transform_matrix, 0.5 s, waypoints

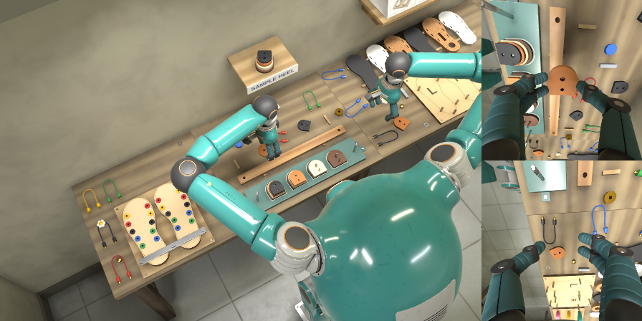R 380 -300 143, 0 -1 -100, 100 0 0, 50, tips 0 -34 145, 12 33 147, -12 33 146. L 452 92 118, -1 -1 -100, 100 2 -1, 42, tips 0 31 145, 12 -28 146, -12 -28 147. Base. Camera -216 453 1475, 44 -17 -88, -46 -88 -6
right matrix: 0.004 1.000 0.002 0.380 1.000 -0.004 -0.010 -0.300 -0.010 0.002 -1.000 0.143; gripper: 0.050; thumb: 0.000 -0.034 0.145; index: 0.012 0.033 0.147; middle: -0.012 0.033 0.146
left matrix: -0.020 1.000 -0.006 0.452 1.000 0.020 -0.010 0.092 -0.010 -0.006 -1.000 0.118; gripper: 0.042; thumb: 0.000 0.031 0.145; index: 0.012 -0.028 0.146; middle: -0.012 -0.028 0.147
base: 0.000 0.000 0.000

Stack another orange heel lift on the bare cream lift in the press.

right gripper: 0.051; thumb: 0.000 -0.035 0.146; index: 0.012 0.034 0.147; middle: -0.012 0.034 0.147
left matrix: 0.646 0.764 -0.002 0.365 0.764 -0.646 0.000 0.023 -0.001 -0.002 -1.000 0.118; gripper: 0.027; thumb: 0.000 0.021 0.143; index: 0.012 -0.020 0.144; middle: -0.012 -0.019 0.145
